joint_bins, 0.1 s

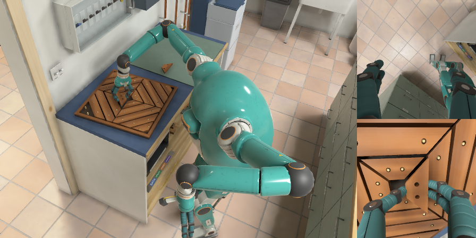R joints 48 96 -43 113 87 -67 22, 423 -415 53, 10 2 -99, 97 20 10, 38, tips 0 -27 145, 12 29 146, -12 28 146. L joints 73 129 -52 130 -63 77 -65, 301 415 225, 0 -1 -100, 0 -100 1, 126, tips 0 75 145, 12 -74 147, -12 -74 147. Torso joints 434. Base. Camera 493 887 1209, -21 -67 -71, -97 24 6

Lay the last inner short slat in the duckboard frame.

128 127 127 128 126 127 129 48 128 128 128 128 128 128 128 128 128 128 128 128 128 128 128 128 255 128 128 128 128 128 128 128 128 128 128 128 128 128
